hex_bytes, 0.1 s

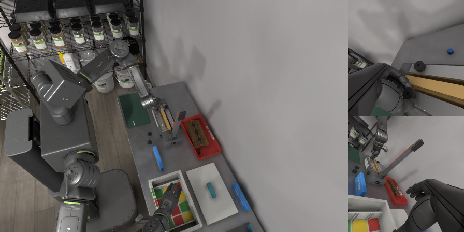R 42 937 266, 17 89 42, 34 -45 83, 81, tips 13 -11 103, 18 89 104, 3 89 105, -11 90 102, -24 88 86. L -37 1043 824, 0 100 0, -30 0 -95, 17, tips 14 -25 104, 20 -55 105, 5 -54 104, -8 -34 52, -18 -34 47. Base. Camera 1978, 5 80 59, 100 -7 0

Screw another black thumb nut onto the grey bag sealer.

800800800800800800000800800800800800800800800800800800800800800800800800800800800800F9880080080080080080080080D8018008008007FC8037E7800800800
